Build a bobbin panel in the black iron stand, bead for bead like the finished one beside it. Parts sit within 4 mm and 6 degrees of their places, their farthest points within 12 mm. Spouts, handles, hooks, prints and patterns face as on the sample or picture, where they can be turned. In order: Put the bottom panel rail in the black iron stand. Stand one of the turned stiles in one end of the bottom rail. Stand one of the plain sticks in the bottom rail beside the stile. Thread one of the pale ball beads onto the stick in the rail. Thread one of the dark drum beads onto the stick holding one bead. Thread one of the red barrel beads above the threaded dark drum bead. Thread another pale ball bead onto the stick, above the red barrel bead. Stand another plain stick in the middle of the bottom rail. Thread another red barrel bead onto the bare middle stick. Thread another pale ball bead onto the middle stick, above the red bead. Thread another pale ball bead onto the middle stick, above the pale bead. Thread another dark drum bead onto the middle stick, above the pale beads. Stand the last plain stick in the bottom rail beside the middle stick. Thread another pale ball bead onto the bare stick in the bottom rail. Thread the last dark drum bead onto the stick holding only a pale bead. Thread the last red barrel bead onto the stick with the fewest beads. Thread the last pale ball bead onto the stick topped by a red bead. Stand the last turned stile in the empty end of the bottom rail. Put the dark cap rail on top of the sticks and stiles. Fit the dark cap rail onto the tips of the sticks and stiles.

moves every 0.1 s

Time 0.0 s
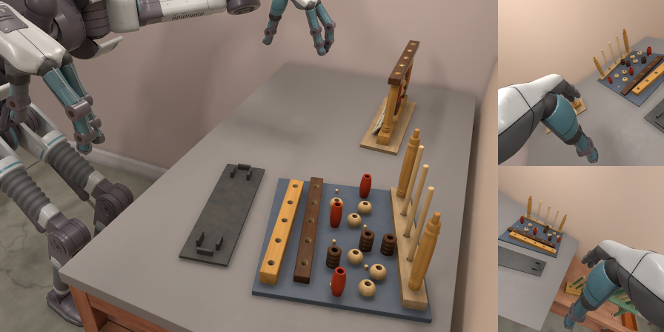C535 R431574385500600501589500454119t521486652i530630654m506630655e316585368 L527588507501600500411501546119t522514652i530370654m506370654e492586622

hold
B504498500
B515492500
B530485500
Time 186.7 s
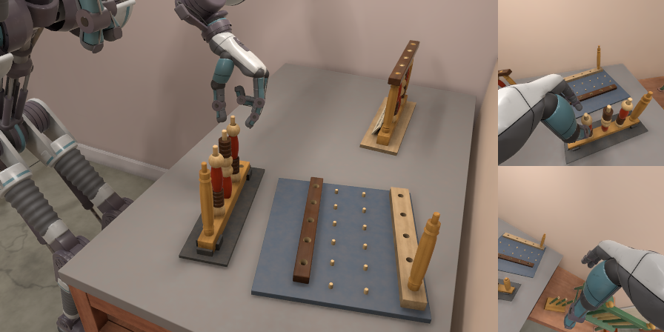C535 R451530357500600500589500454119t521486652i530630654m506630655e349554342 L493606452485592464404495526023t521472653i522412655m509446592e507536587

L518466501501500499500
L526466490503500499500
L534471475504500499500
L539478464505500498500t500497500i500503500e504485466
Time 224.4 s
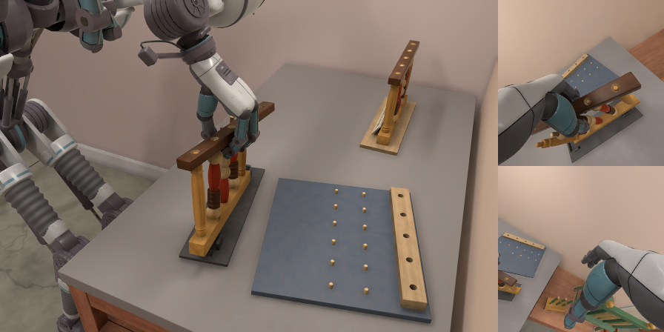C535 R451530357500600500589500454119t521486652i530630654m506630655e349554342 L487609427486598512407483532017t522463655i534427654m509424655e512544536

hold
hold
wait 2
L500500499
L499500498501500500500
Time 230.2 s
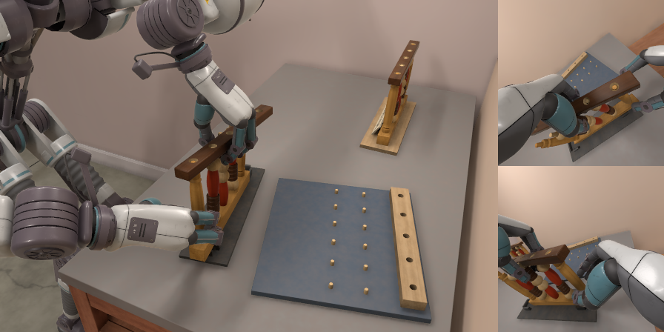C535 R475628396531556577593500462035t522529652i530584654m506586654e321587346 L486611424488598518406483531017t522463655i534427654m509424655e511544530

Rt500505500i500497500m500498500
R501500501t500500501i500501500m500501500
Rt500501500m500501500
Rt500501500i500497500m500497500
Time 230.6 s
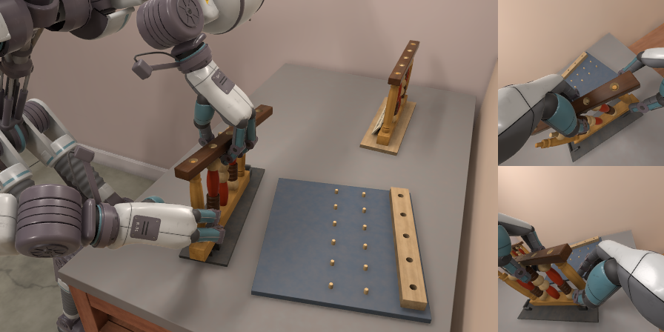C535 R476628397531556577593500462035t521530653i530585655m506586654e322588346 L486611424488598518406483531017t522463655i534427654m509424655e511544530

Rt500505500
Ri500495500m500495500
Rt500504500i500495500m500496500
Rt500504500i500495500m500496500
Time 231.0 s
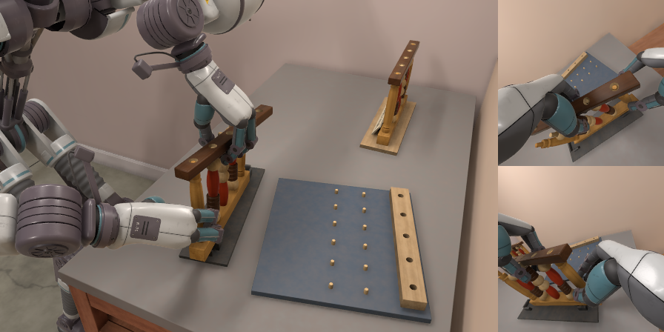C535 R476628397531556577593500462025t522534653i530579655m506580654e322588346 L486611424488598518406483531017t522463655i534427654m509424655e511544530

Rt500504500i500495500m500495500
Rt500504500i500499500m500496500
Rt500499500m500495500
Rt500504499i500496499m500499500
Rt501511497i500491498m500498499
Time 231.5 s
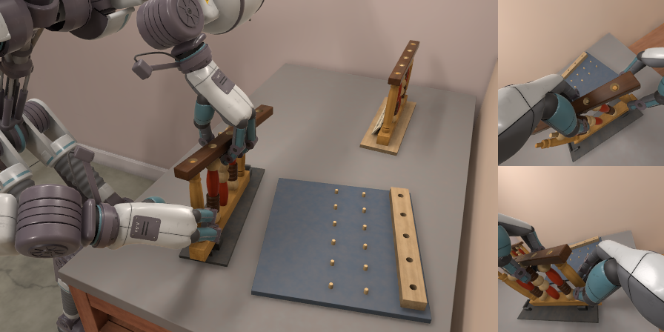C535 R476628396531556577593500462020t522536654i530577655m506576655e322588346 L486611424488598518406483531017t522463655i534427654m509424655e511544530

Rt501518495i500488496m500496497
Rt502519494i500487495m500495497
Rt502519495m500494498
Ri499487496
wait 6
L500501500t499497499m500501500
Lt499500500i500501500m500501500
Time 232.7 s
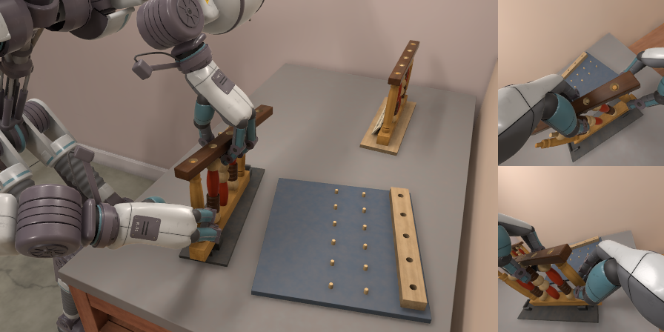C535 R476628397531556577593500462017t521538653i529576655m505576654e322588346 L486611424488598518406483531017t522463655i534427654m509424655e511544530

L500500500t500501500i500499500m500499500
hold
Lt500501500i500498500m500498500
Li500498500m500498500
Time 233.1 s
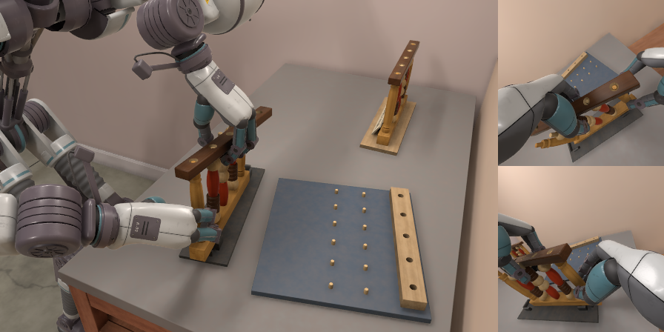C535 R476628397531556577593500462017t521538653i529576655m505576654e322588346 L486611424488598518406483531021t522465655i534425654m509422655e511544530

Lt500505500i500495500m500495500
Lt500505499i500492500m500493499
Lt500506498i500490500m500491499
Lt499507499i499489500m500491500
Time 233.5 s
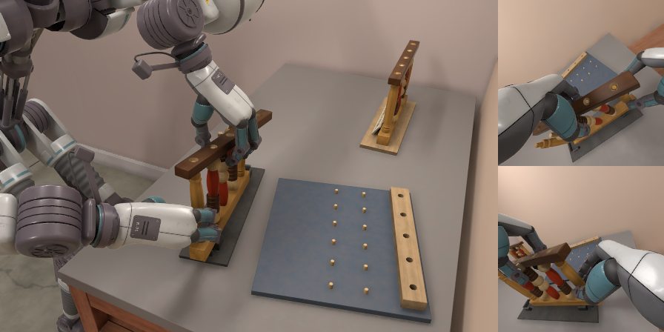C535 R476628397531556577593500462017t521538653i529576655m505576654e322588346 L486611424488598518406483531033t522470654i534417654m509415654e511544530

Lt499509499i499489500m500490500
Lt500510500i500489500m500490500
Lt500510500i500489500m500489500
Lt500510500i500489500m500489500
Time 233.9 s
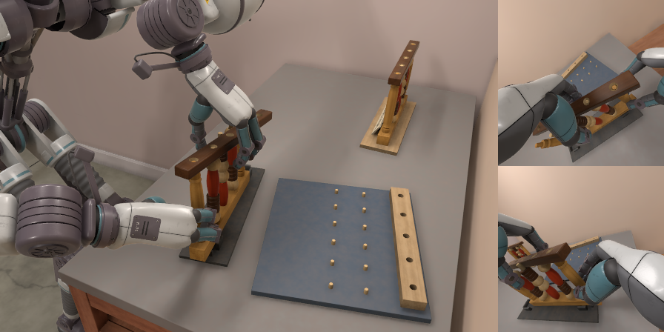C535 R476628397531556577593500462017t521538653i529576655m505576654e322588346 L486611424488598518406483531062t521483653i534401655m509400655e511544530

Lt500508500
hold
Lm500499500
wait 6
L501499501
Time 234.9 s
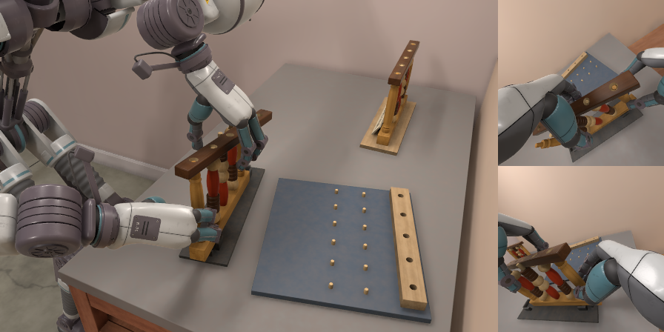C535 R476628397531556577593500462017t521539653i529576655m505576654e322588346 L486611424488598518406483531074t521489653i534395654m509395655e511544530

L502499501
L503499501
hold
L502500500
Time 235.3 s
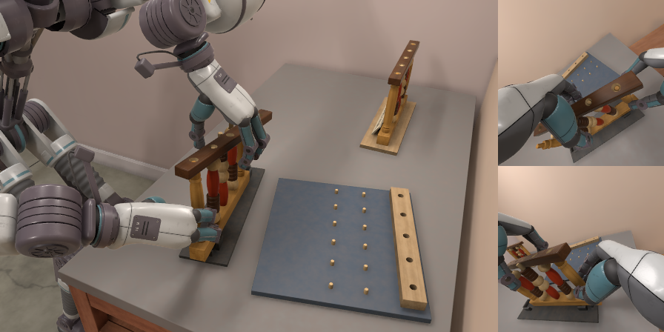C535 R476628397531556577593500462017t521539653i529576655m505576654e322588346 L487611424488598518406483531074t521489653i534395654m509395655e511544530

L502500500
L502500500
L502500501
L502500501
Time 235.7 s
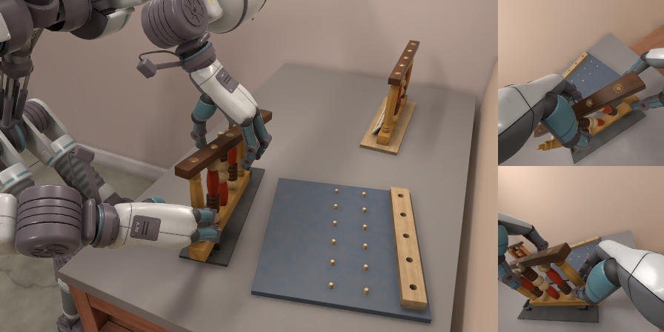C535 R476628397531556577593500462017t521539653i529576655m505576654e322588346 L488611425488598518406483531074t521489653i534395654m509395655e511544531

L502500500
L502499500
L502499500
hold
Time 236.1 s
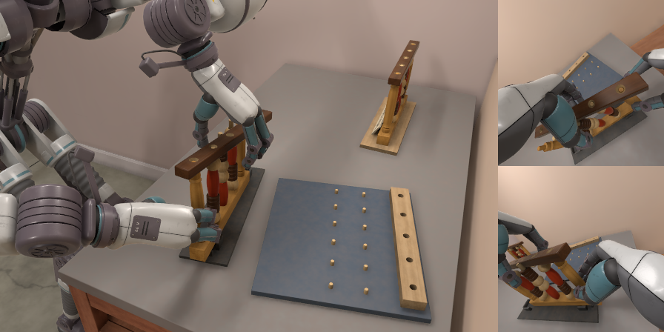C535 R476628397531556577593500462017t521539653i529576655m505576654e322588346 L489611425488598518406483531074t521489653i534395654m509395655e511544531

hold
hold
L500496500e499494501
L500490500
L500480500
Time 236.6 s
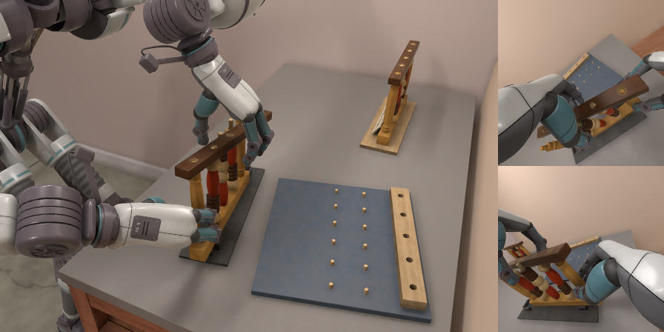C535 R476628397531556577593500462017t521539653i529576655m505576654e322588346 L489608425488598518406483531074t521489653i534395654m509395655e511542532

L500473500
L500469500
L500469501e496482503
L503472506499500500500
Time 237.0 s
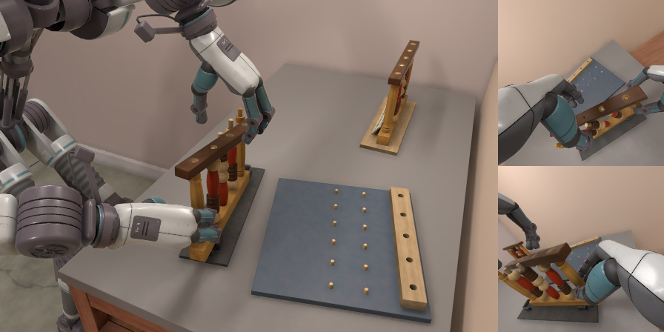C535 R476628397531556577593500462017t521539653i529576655m505576654e322588346 L489595425488598518406483531074t521489653i534395654m509395655e509537532

L508477513498500500500
L516486526493499501500
L523493537488498502500t500498500i500502500m500502500
L526501543484497503500t500495500i500506500m500505500e509520577
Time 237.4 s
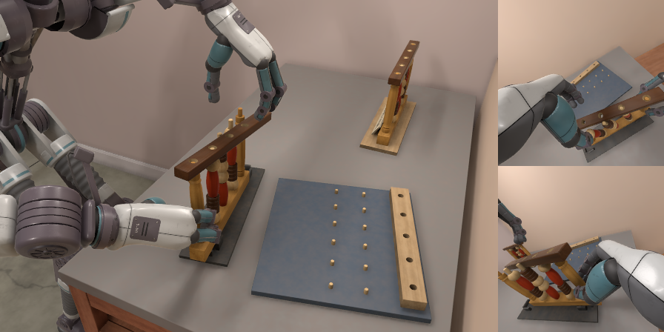C535 R476628396531556577593500462017t521539653i529576655m505576654e322588346 L496590436486599506406485531072t521488653i534396654m509396655e512537548

L525506544482497503500t500491500i500509500m500508500e504525581
L522509541481498503500t500490500i500505500m500505500e499531582
L520512538481498503500t500496500i500505500m500505500e493533578
Re500496499 L519514536481497503500t500497500i500504500m500505500
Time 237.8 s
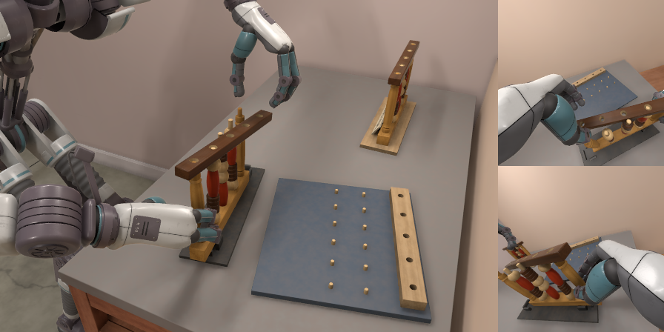C535 R476628397531556577593500462016t521539653i529576655m505576654e321588346 L505594451483596479406490532055t522480653i534404655m509403655e511549581

L517517535481497503500i500501500m500502500
Rt501518494m501494497 L514518534481497503500t500489499i500505500m500505499
L510524533481497503500t500499500i500501500m500501500
L505527530481497503500t500495499i500504499m500504499
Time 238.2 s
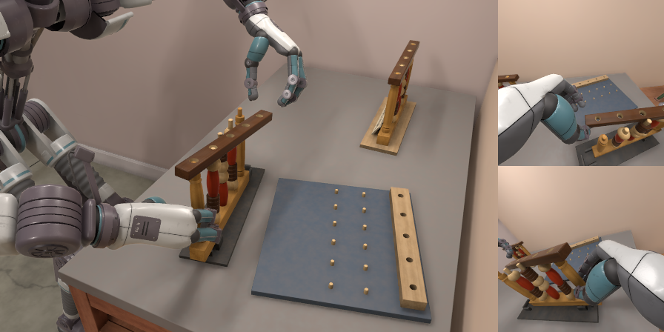C535 R476628397531556577593500462016t521539653i529576655m506576654e322587346 L510602464481586453405495530046t522474653i534408655m509407654e503563610

L501531528481498503500t500504500i500499500m500499500
L494536524481498503500
L488539520481497503500
L482540513482497503500
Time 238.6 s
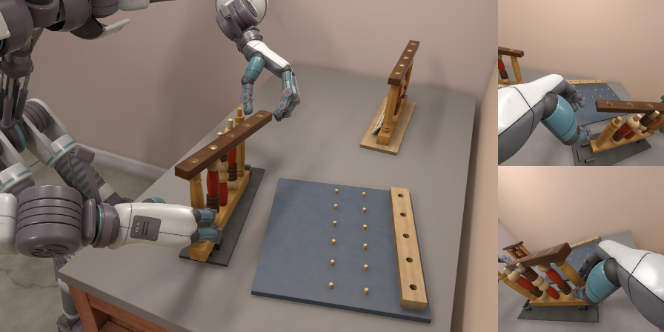C535 R476628397531556577593500462016t521539653i529576655m506576654e322587346 L507616472480570432404499527049t522477653i534407655m509407654e489575631

L480540507483498503500e479524521
L479536497487499502500e491522506
L482529489492499501500
L487518483
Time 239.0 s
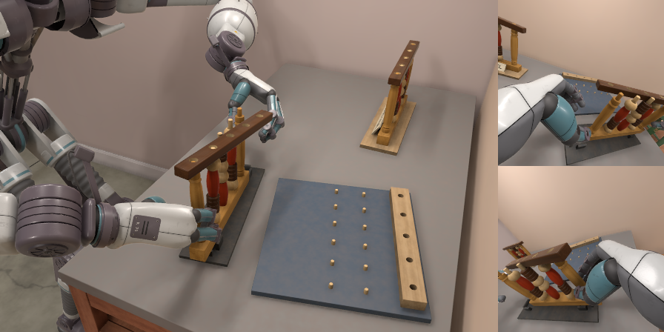C535 R476628397531556577593500462017t521539653i529576655m506576654e322586346 L499628471479558421403501526049t522477653i534407655m509407654e484585635

L493510484
L496504486
L497504490
L499502494
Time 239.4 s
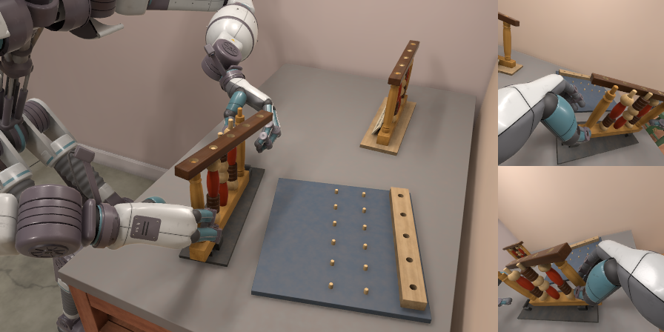C535 R476628397531556577593500462016t521539653i529576655m506576654e322586346 L497631465480558421403501526049t522477653i534407655m509407654e488590629

L500501497
hold
hold
hold
L499500497t500498500i500502500m500502500
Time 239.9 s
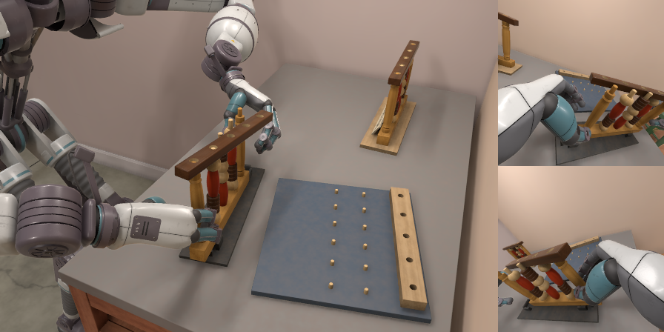C535 R476628397531556577593500462016t521539653i529576655m506576654e322586346 L497631464480558421403501526049t522477653i534407655m509407654e488590628

Rt503517495 L498500494t500495500i500505500m500504500
L496500490500499501500m500504500
L496500489t500496500i500504500m500504500
L495501488t500499500i500501500m500500501
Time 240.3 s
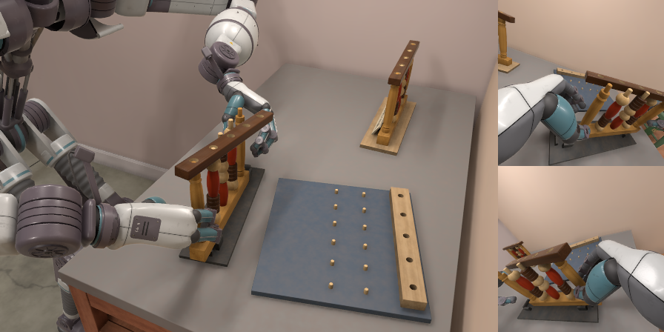C535 R476628397531556577593500462017t521539653i529576655m506576654e322587346 L496631461480558421403500525040t522472653i534412655m509411654e491593624

L496500488t500494499i500503499m500503499e509503488
L496500489t500499500i500501500m500502500
L497500492t500498500i500502500
L498501496t500492498i499504499m500504499
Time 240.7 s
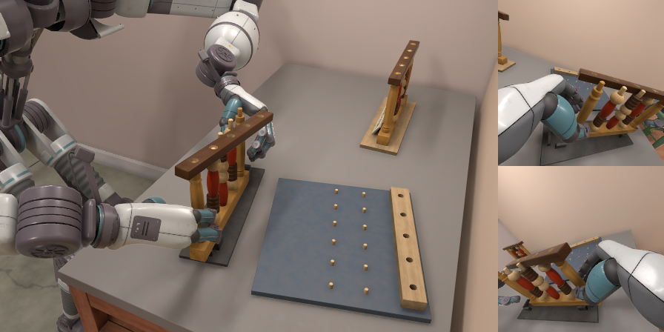C535 R476628397531556577593500462017t521539653i529576655m506576654e322587346 L494632456480558421403500525034t522469653i534415654m509414654e494594620

Lt499500500i500499500m500501500
L500500500t500503501i500498501
Lt500503502i501499501m500500501
Lt500497500i500504500m500504500
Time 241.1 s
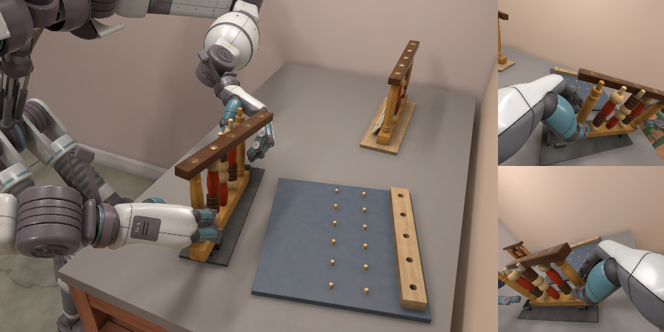C535 R476628397531556577593500462017t521539653i529576655m506576654e322587346 L494632456480558421403500525033t521469653i534415655m509415654e494595619

Lt500495500i500505500
Lt500495500i500505500m500505500
Lt500496500i500505500m500504500
Lt500496500i500505500m500504500
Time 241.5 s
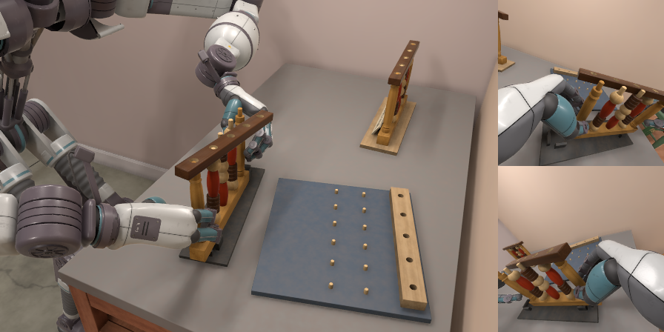C535 R476628397531556577593500462017t521539653i529576655m506576654e322587346 L494632456480558421403500525021t522463653i534421655m509421654e494595619

Lt500496500i500505500m500504500
Lt500499500i500501500m500504500
Lt500497499i500502499m500501499
Lt501489497i499505498m500503498
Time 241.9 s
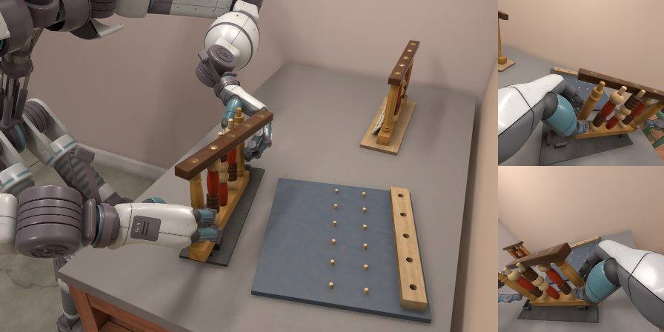C535 R476628397531556577593500462017t521539653i529576655m506576654e322587346 L494632456480558421403500525018t522462653i534423655m509423654e494594619

Lt501482495i499509497m500506497
Lt502482494m500508497
Li498510497
Lm499508497
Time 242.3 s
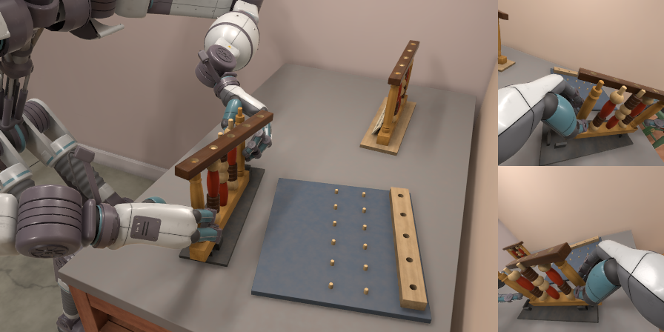C535 R476628397531556577593500462017t521539653i529576655m506576654e322587346 L494632456480558421403500525016t521460652i533424654m509423654e494595619

hold
Lt502483495
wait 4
L499500500
L498499501
L497499501
L497499501
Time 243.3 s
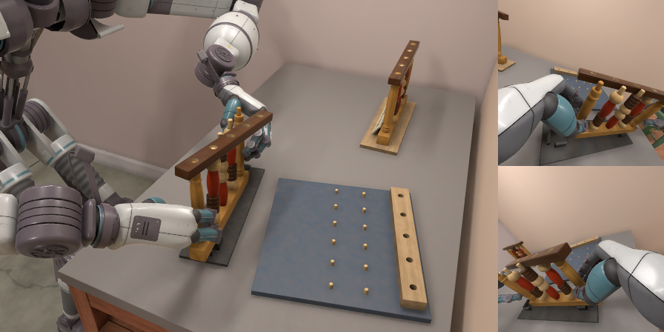C535 R476628397531556577593500462017t521539653i529576655m506576654e322587346 L493632456480558421403500525016t521460653i533424654m509423654e494595619

L496499500
R500500500 L496499501
hold
L498499501
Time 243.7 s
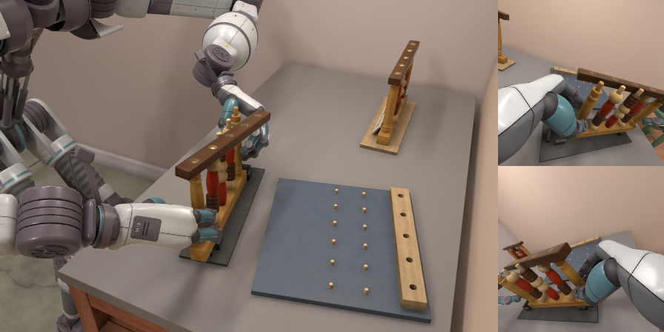C535 R476628396531556577593500462017t521539653i529576655m506576654e322587346 L492632456480558421403500525016t521460653i533424654m509423654e494595619

R500500500
hold
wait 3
L499499500
hold
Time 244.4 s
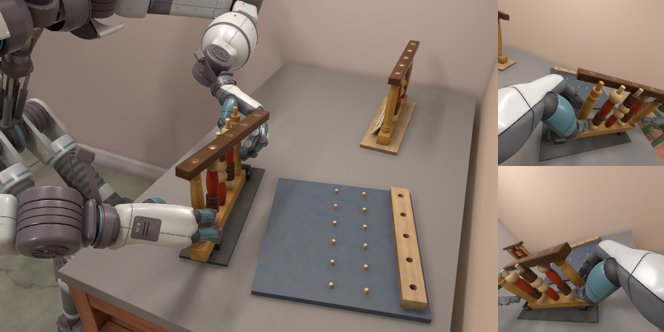C535 R476628396531556577593500462017t521539653i529576655m506576654e322587346 L492632456480558421403500525016t521460653i533424654m509423654e494595619

hold
hold
R500500502 L500499503
R501499504 L501499505
R501499506 L502499506
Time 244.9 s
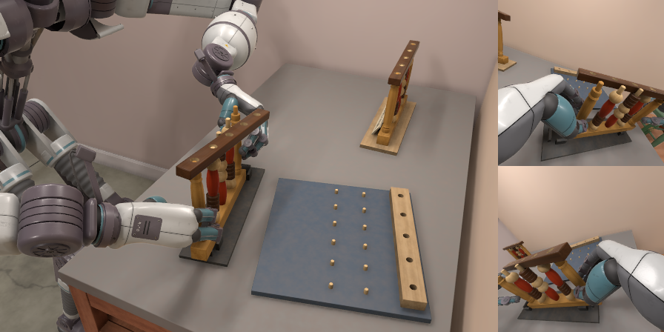C535 R476628397531556577593500462017t521539653i529576655m506576654e322587346 L492631457480558421403501525016t521460653i533424654m509423654e493595620

R502499507 L502499507
R502499507 L501499507
R501499507 L501499507
R501499507 L501499507
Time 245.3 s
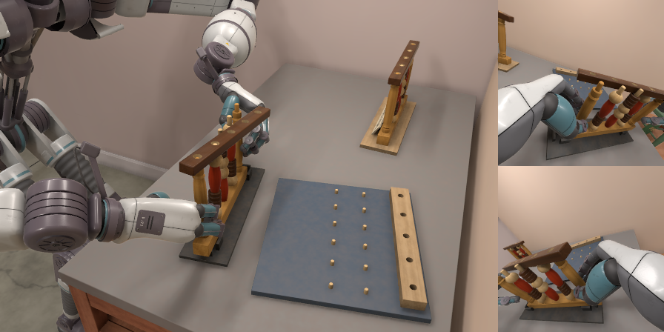C535 R477628400531556577593500462017t521539653i529576655m506576654e323587345 L493631460480558421403501525016t521460653i533424654m509423654e491594623

R501499507 L502500507
R502499507 L502500507
R502499507 L502499507t504483495
R501499507 L501499507
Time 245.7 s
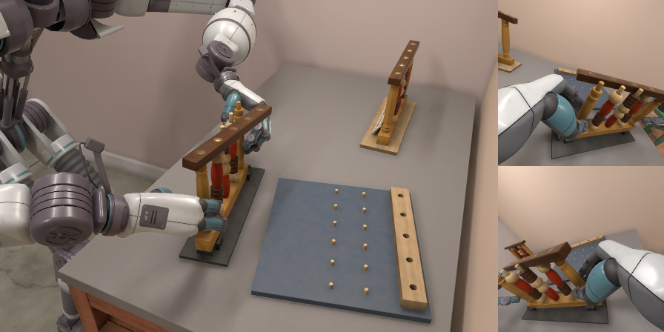C535 R478628403531556577593500462017t521539653i529576655m506576654e325588345 L494631463480558421403500525016t521460653i533424654m509423654e489592626

R501499507 L501499507
R501499506 L501500507
R501499505 L501500506
R501499503 L501499504
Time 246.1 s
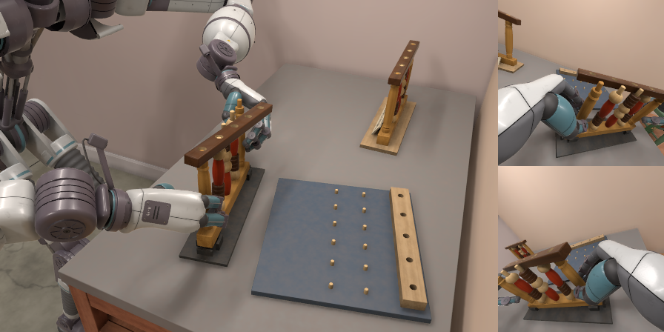C535 R478628405531556577593500462017t521539653i529576655m506576654e326588345 L494632465480558421403501525016t521460653i533424654m509423654e488591629

R500499502
hold
hold
hold
R500501499501500500500 L500500499
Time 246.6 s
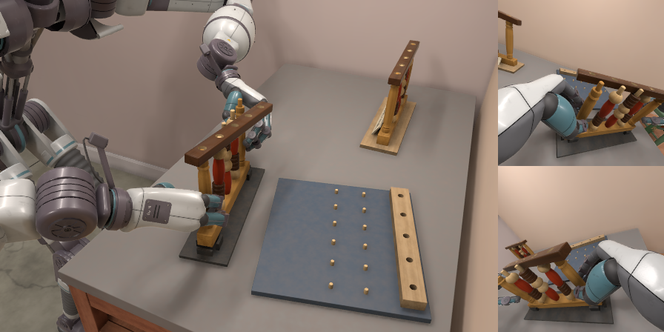C535 R478628406531556577593500462017t521539653i529576655m506576654e326589345 L494631466480558421403500525016t521460653i533424654m509423654e487591629

R500504498502500499500 L499500499501500500500
R499505498502500499500 L499500498502500500500
R499504498502500500500 L499499498502500500500e505494495
R500503498503500500500 L500499498502500500500e505494495
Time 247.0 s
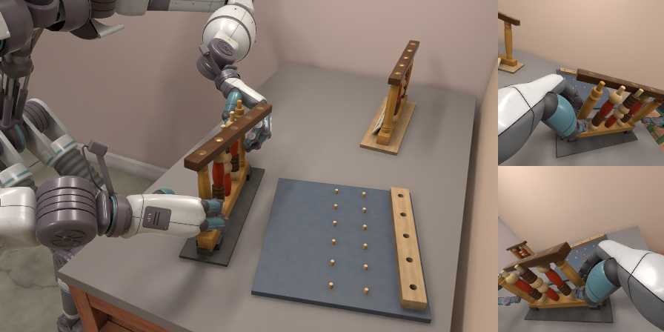C535 R478630405531554578593501462017t521539653i529576655m506576654e326589345 L494632465480560422403500525016t521460653i533424654m509423654e489590628

R500505497 L500499498502500500500e504497496
R500505497502500500500 L500500498503500500500
R499505498502500500500
R499504498502500500500 L499499499502500500500
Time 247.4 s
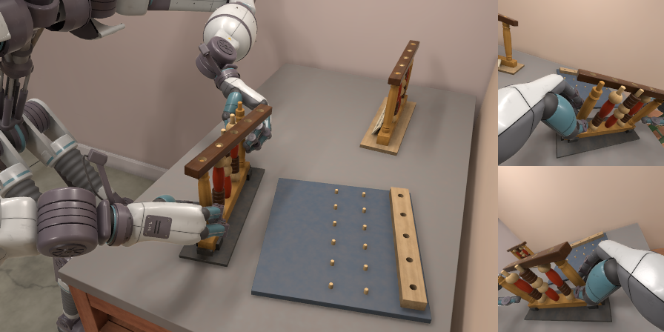C535 R478632404531551580593502463016t522539653i529576655m506575654e326591346 L494632464480562424403499525016t521460653i533424654m509424654e490589626

R499504498502500500500 L499499498502500500500
hold
R500503499501500500500
hold
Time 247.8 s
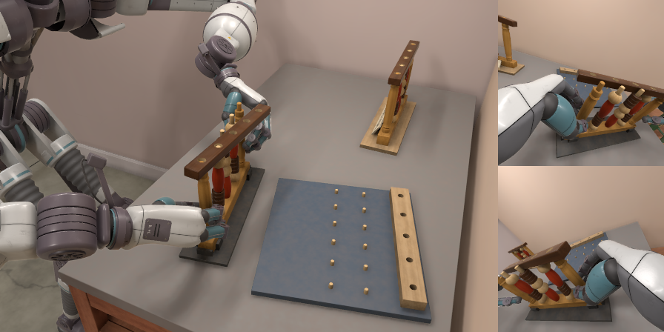C535 R478632404531550581593503463016t522538653i530576655m506575654e325592346 L494632464480563425403499525016t521460653i533424654m509423654e491589625

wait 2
Lt502491498i499505499m500504499
Lt500499500i500501500m500501500
Lt500501500i500499500m500499500
L500500500
Lt500500499i500499500m500499500
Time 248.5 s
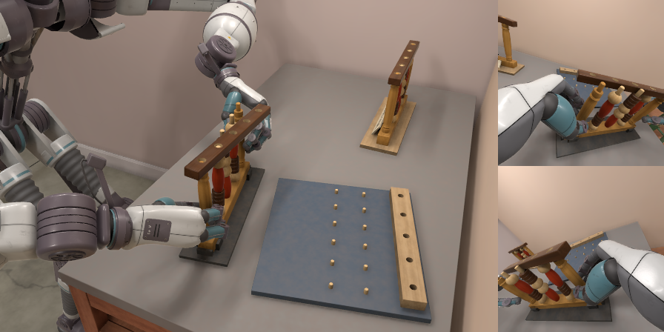C535 R478632404531549581593503463016t522539653i530576655m506575654e325592346 L494631464480563425403499525020t521463653i533422655m509422654e491589625

Lt500501500i500499500m500499500
Lt500505500i500495500m500495500
Lt501509500i500491500m500490500
Lt501511500i500489500m500489500
hold
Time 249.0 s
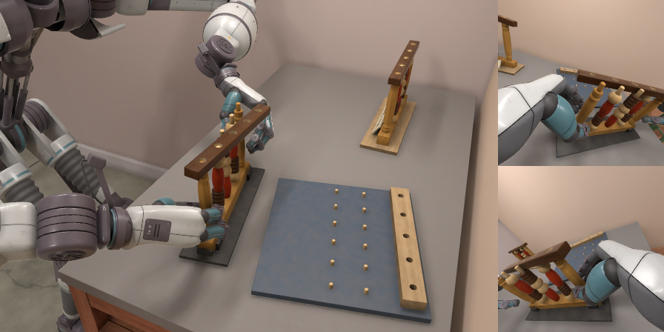C535 R478632404531549581593503463016t522539653i530576655m506575654e325592346 L494631464480563425403499525037t521471653i533413655m509412654e491589625

Ri500485495m500495498
hold
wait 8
L501501499
hold
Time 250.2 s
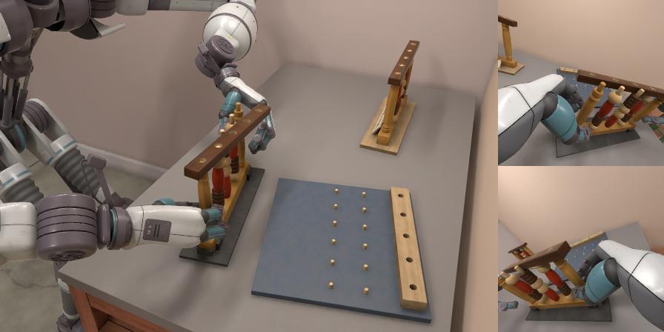C535 R478632404531550581593503463016t523538653i530576655m506575654e325592346 L494632464480563425403499525045t521475653i533410655m509409654e491589625

hold
hold
L501499504
Rt500517495m500496499 L502498509
L504495516
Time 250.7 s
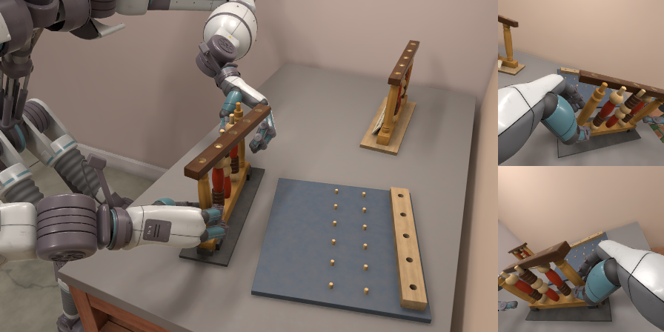C535 R478632404531549581593503463016t523538653i530575655m506575654e325592346 L494631465480563425403499525045t521475653i533410655m509409654e490589627

L507492523
L512485527501500499500
L516478527503501499500
L522467520507502498500
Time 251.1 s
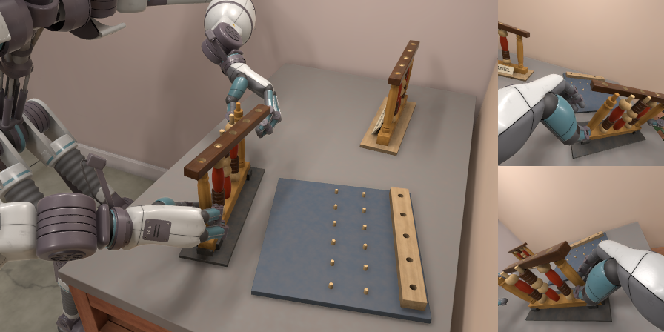C535 R478632404531550581593503462016t522538653i530575655m506575654e325592346 L498627474481564426403500525045t521475653i533410655m509409654e482582637

L526458510511503496500t500499501i500501500m500501501e501471503
L524453495514504494500
L518452482516504494500t500499500m500501500
L507457470517505494500
